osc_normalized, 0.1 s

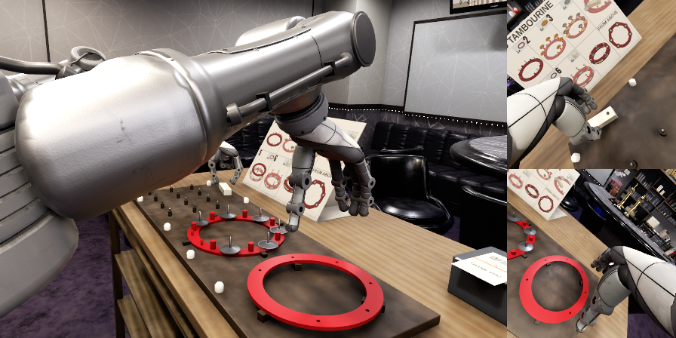R 602 -385 191, 0 0 -100, 98 17 0, 104, tips 9 -10 133, 25 112 135, 7 113 135, -11 113 131. L 725 273 58, 0 0 -100, -98 18 0, 35, tips 14 -25 134, 26 -77 135, 7 -77 135, -11 -43 71. Camera 283 -794 376, 44 87 -24, 89 -45 3

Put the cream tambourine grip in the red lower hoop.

[0.000, 0.000, 0.000, 0.000, 0.000, 0.000, -1.00, 0.000, 0.000, 0.000, 0.000, 0.000, 0.000, 0.000, 0.000, 0.000, 0.000, 0.000, 0.000, 0.004, 0.002, -0.049, 0.000, 0.000, 0.000, 0.32, 0.000, 0.000, 0.000, 0.000, 0.000, 0.000, 0.000, 0.000, 0.000, 0.000, 0.000, 0.000]
